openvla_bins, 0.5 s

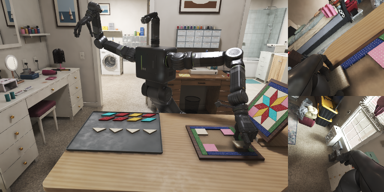R -434 -445 1295, -1 94 35, -67 25 -69, 96, tips 15 -12 123, 21 106 124, 4 106 125, -13 107 122, -28 104 102. L 439 224 801, -1 97 22, 1 -22 97, 34, tips 15 -14 110, 15 -80 111, 7 -45 64, -10 -42 58, -22 -41 52. Base. Camera 514, 1 -94 -35

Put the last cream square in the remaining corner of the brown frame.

128 128 128 128 128 128 255 128 128 128 128 128 128 128 128 128 128 128 128 128 128 128 127 136 134 128 124 127 50 128 128 128 128 128 128 128 128 128 128 128 128 128 128 128 128 128 128
